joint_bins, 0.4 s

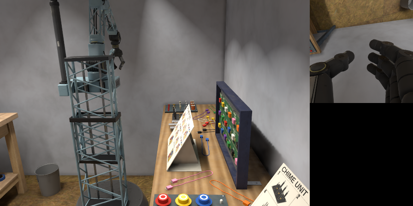R joints 13 6 12 131 3 35 -87, 539 1 453, 15 5 -99, 11 99 6, 29, tips 0 -28 176, 30 25 178, 0 25 178, -30 25 178. Torso joints 749. Base. Camera -1670 -647 753, 95 14 -28, 13 -99 -5

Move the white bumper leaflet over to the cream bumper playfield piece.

128 128 128 128 128 128 128 49 128 128 128 128 128 128 128 128 128 128 128 128 128 49 128 128
